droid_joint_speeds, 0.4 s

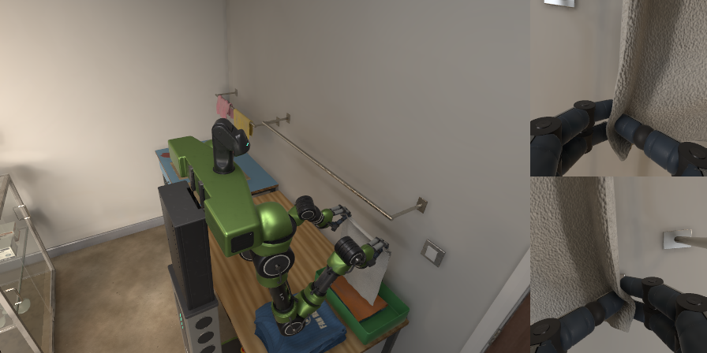R joints 9 8 143 11 -109 -7, 575 -246 475, 99 10 -13, 13 0 99, 0, tips 0 -4 140, 12 9 144, -12 10 145. L joints -39 17 130 -22 -108 19, 575 -33 475, 98 -11 -14, -14 0 -99, 0, tips 0 5 140, 12 -9 145, -12 -11 145. Torso joints 699. Base. Camera -259 -795 1349, 41 74 -54, 88 -47 3

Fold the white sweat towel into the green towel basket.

[-0.05, 0.11, -0.19, -0.02, 0.02, -0.01, 1.00, 0.000, 0.000, 0.000, 0.000, 0.000, 0.000, 0.000, 0.000, 0.000, 0.10, 0.07, -0.15, 0.07, 0.06, 0.00, 1.00, 0.000, 0.000, 0.000, 0.000, 0.000, 0.000, 0.000, 0.000, 0.000, 0.000, 0.000, 0.000, 0.000]
